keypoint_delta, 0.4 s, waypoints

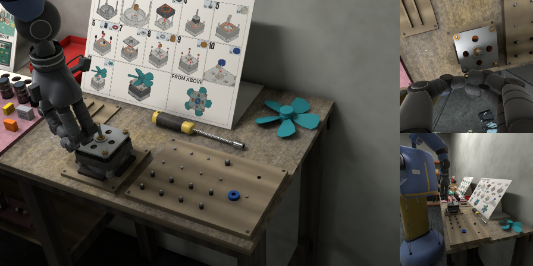R -310 688 878, -1 100 0, 72 0 -69, 1, tips 0 -13 159, 15 12 161, -15 9 159. Camera 766, -5 62 79, 100 7 0

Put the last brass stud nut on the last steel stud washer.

R500501505503500495497499501t500503499i500496499m500500500
